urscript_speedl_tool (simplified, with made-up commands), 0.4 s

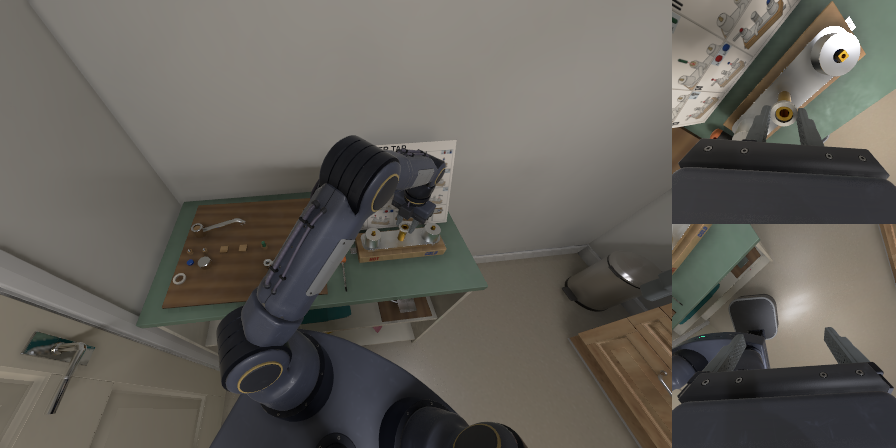R 470 298 99, 0 100 0, 90 0 -43, 110. L 220 599 467, 0 100 1, 72 0 -70, 36. Base. Head 25 52. Camera 1584, 0 78 62, 100 0 0

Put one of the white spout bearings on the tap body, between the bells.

right: speedl(in_tool([0.000, 0.000, 0.000, 0.00, 0.00, 0.00]), a=5)
right: rq_move(0)
left: speedl(in_tool([-0.001, -0.001, 0.025, 0.00, 0.00, 0.00]), a=5)
left: rq_move(255)
set_base([0.000, 0.000, 0.000])
set_head([0.00, 0.00])
